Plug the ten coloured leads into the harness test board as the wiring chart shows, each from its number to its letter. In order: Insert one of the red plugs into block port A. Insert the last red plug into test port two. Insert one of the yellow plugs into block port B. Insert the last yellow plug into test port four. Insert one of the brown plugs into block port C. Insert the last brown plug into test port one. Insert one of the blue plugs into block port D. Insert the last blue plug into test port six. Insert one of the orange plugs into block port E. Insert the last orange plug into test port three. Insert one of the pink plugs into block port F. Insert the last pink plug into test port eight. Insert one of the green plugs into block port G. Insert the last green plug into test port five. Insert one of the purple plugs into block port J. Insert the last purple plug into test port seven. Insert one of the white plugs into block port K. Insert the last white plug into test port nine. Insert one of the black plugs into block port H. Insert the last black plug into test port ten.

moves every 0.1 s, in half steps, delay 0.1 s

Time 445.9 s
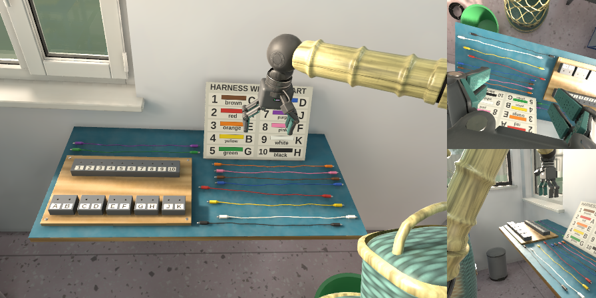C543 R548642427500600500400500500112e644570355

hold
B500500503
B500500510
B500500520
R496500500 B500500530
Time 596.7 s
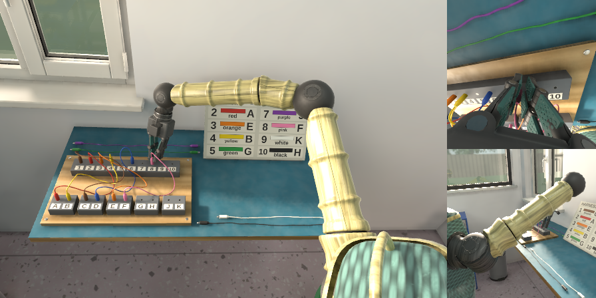C543 R462712462485594470590501457011e580626442

R499500498502500499500
R499498498
R499496498
hold
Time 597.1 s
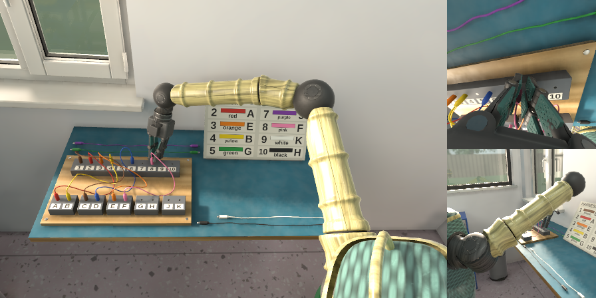C543 R462712462485595471590501457011e580625442

hold
hold
R499496498500500500510
R499496498500500500507
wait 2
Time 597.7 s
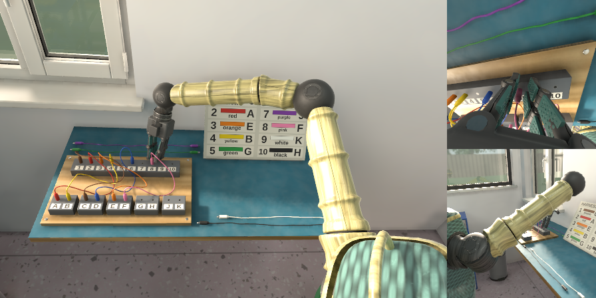C543 R462712462486595471590501457021e580625442

R500498500
R503492501
R503484503
R504472505
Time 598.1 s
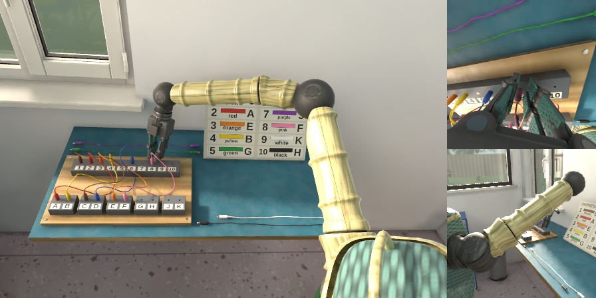C543 R462711463486595471590501457018e580625442

R503462507
R504456509
R505454507500500500514
R505454507
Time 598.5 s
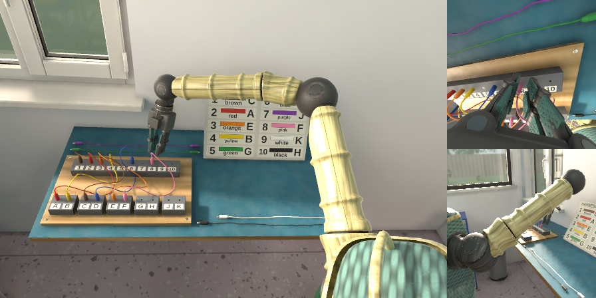C543 R463704464485595471590501457018e582622441

R502458506
R501470502
R500482500
hold
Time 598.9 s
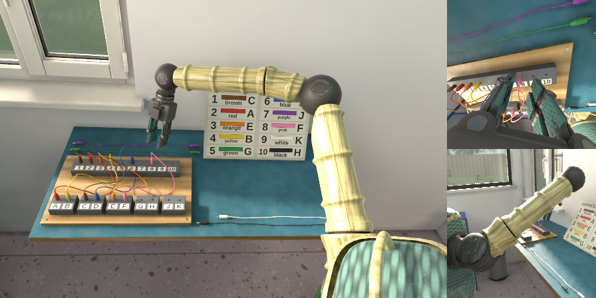C543 R463695466485595471590501457032e583619440

hold
R499498498
hold
hold
hold
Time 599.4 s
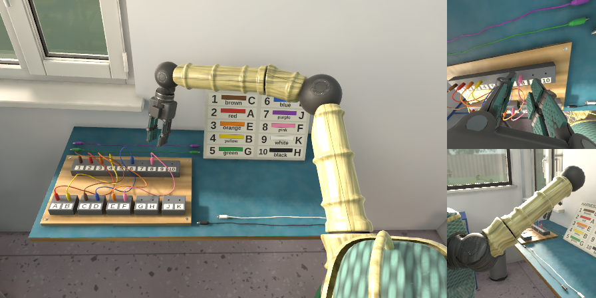C543 R464694466485595471590501457032e583619439

R501500497
R505500496 B503500500
R508498493 B505500500
R510500492 B507500499
R514500488 B509500499
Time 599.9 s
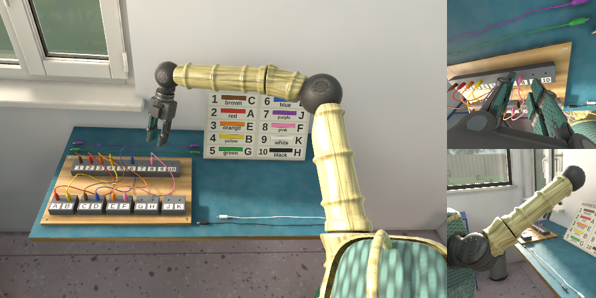C543 R463694466485595471590501457032e583619440

R518498486 B511500499
R519500484 B512500500
R521498483 B513500500
R523498482e529502503 B514500499
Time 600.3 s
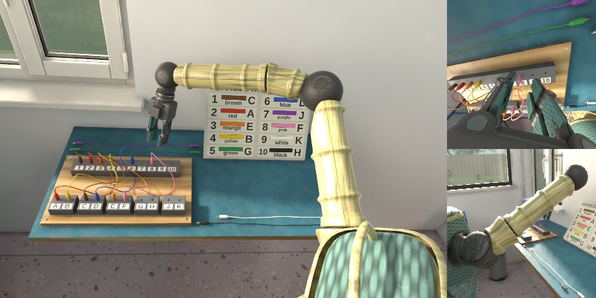C543 R464694465485595471590501457032e584618443

R526500483 B515500499
R527500481 B516500500
R524498479 B516500500
R523498478 B516500499
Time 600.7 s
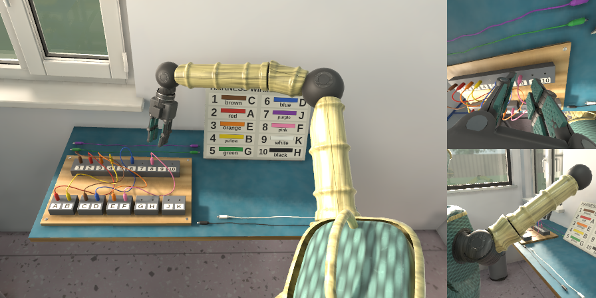C543 R464694466485595471590501457032e586618447

R527500481 B516500499
R523500482 B515500500
R519498484 B514500500
R517498482 B512500500
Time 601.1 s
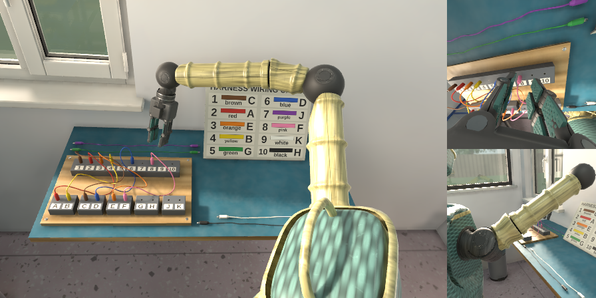C543 R464695466485595471590501457032e587617450

R517498484 B510500500
R515498490 B509500500
R511498491 B507500501
R506500493 B505500501
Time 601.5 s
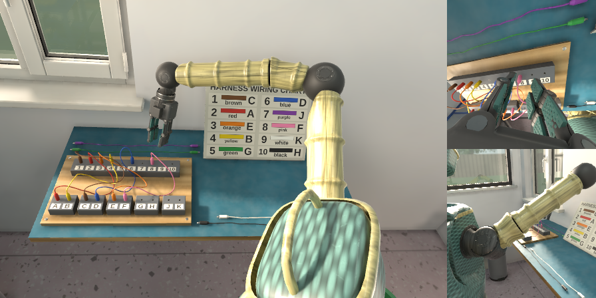C543 R464694466485595471590501457032e587617453

hold
R501498497
hold
hold
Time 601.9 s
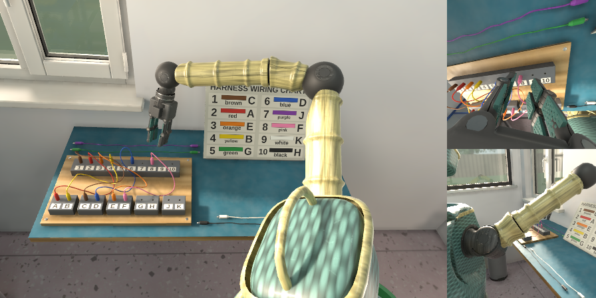C543 R464694466485595471590501457032e587617453

hold
R490498502502504499500
R479496502501508497500
R461496505502514495500
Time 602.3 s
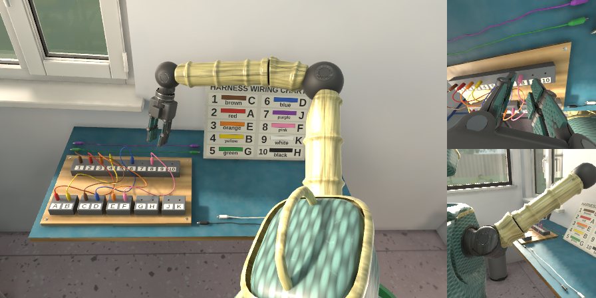C543 R463694466485595472590501456032e586616453

R442496511504520494500
R420494515505528491500
R406494519507534491500
R394496521507538491500
